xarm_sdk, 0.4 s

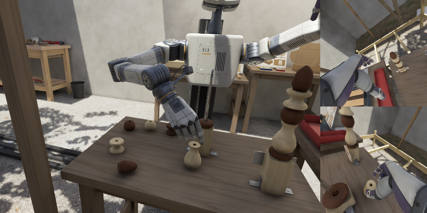R 639 -122 837, -18 41 -89, 91 41 0, 32, tips 15 13 125, 15 78 125, 6 43 73, -10 40 65, -21 39 59. L 588 194 1197, 0 0 -100, -100 0 0, 96, tips 15 12 123, 21 -106 124, 4 -106 125, -13 -107 122, -28 -104 102. Base. Camera 1185 -203 1131, -93 -6 -35, -8 100 4
right.set_servo_cartesian([639.0, -122.4, 837.0, 179.8, -26.9, 114.1])
right.set_gripper_position(287)
right.move_thumb(15.2, 13.2, 124.5)
right.move_index(15.0, 78.0, 125.5)
right.move_middle(6.1, 43.2, 73.4)
right.move_ring(-9.5, 40.3, 65.2)
right.move_little(-21.4, 38.7, 59.0)
left.set_servo_cartesian([588.1, 194.3, 1196.6, 180.0, 0.0, -90.0])
left.set_gripper_position(850)
left.move_thumb(15.1, 12.0, 123.1)
left.move_index(21.1, -105.6, 124.2)
left.move_middle(4.0, -106.2, 125.3)
left.move_ring(-12.5, -106.9, 121.5)
left.move_little(-28.1, -104.4, 102.2)
base.move(0.0, 0.0, 0.0)

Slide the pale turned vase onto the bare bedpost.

right.set_servo_cartesian([638.9, -122.1, 836.8, 179.8, -26.8, 114.1])
right.set_gripper_position(337)
right.move_thumb(15.2, 10.1, 124.7)
right.move_index(15.1, 83.4, 125.7)
right.move_middle(6.1, 43.6, 74.0)
right.move_ring(-9.8, 40.3, 65.8)
right.move_little(-21.4, 39.1, 59.7)
left.set_servo_cartesian([588.3, 194.5, 1196.5, 180.0, 0.0, -90.0])
